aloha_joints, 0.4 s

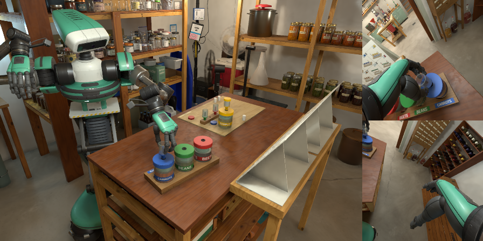R joints 98 64 -47 128 -94 109 -122, 376 -211 357, 0 0 -100, 100 0 0, 96, tips 15 -12 123, 21 106 124, 4 106 125, -13 107 122, -28 104 102. L joints 73 32 -46 73 34 -87 50, 670 258 172, 2 -6 -100, -90 -43 1, 33, tips 11 -23 124, 25 -71 126, 4 -71 125, -10 -43 56, -22 -41 51. Torso joints 286. Base. Camera 1440 76 686, -85 28 -45, 31 95 0
[1.273, 0.560, -0.795, 1.280, 0.598, -1.526, 0.866, 0.35, 0.011, -0.023, 0.124, 0.025, -0.071, 0.126, 0.004, -0.071, 0.125, -0.010, -0.043, 0.056, -0.022, -0.041, 0.051, 1.719, 1.115, -0.818, 2.229, -1.634, 1.895, -2.133, 1.00, 0.015, -0.012, 0.123, 0.021, 0.106, 0.124, 0.004, 0.106, 0.125, -0.013, 0.107, 0.122, -0.028, 0.104, 0.102, 0.286, 0.000, 0.000, 0.000]

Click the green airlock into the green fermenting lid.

[1.314, 0.547, -0.795, 1.264, 0.597, -1.565, 0.845, 0.49, 0.015, -0.016, 0.125, 0.024, -0.077, 0.125, 0.006, -0.077, 0.125, -0.010, -0.041, 0.065, -0.021, -0.038, 0.057, 1.719, 1.116, -0.817, 2.229, -1.634, 1.894, -2.134, 1.00, 0.015, -0.012, 0.123, 0.021, 0.106, 0.124, 0.004, 0.106, 0.125, -0.013, 0.107, 0.122, -0.028, 0.104, 0.102, 0.286, 0.000, 0.000, 0.000]
